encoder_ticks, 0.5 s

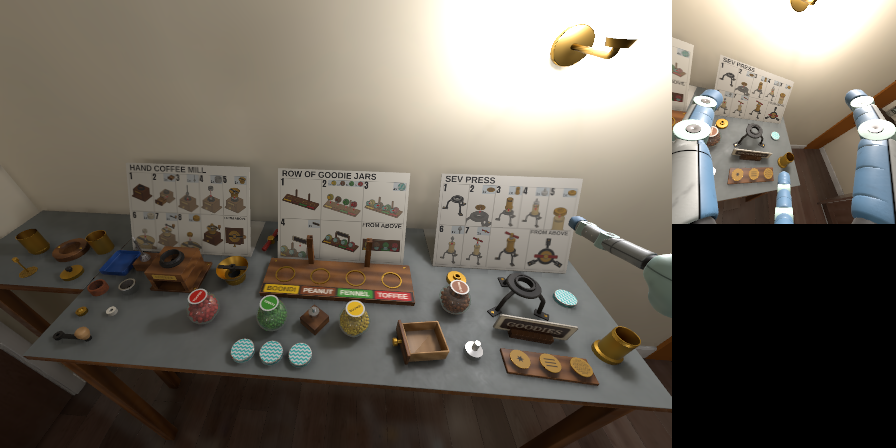R joints 19 -37 143 -33 -7 124, 380 -118 465, 92 -27 -29, -28 -96 0, 142, tips 0 -82 147, 71 41 147, -71 41 147. Torso joints 286. Base. Camera 55 224 708, 76 15 -64, 19 -98 0
2268,1627,3670,1671,1972,3462,142,0,-82,147,71,41,147,-71,41,147,286,0,0,2048

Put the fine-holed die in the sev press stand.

2279,1624,3671,1589,1966,3543,142,0,-82,147,71,41,147,-71,41,147,286,79,61,2110
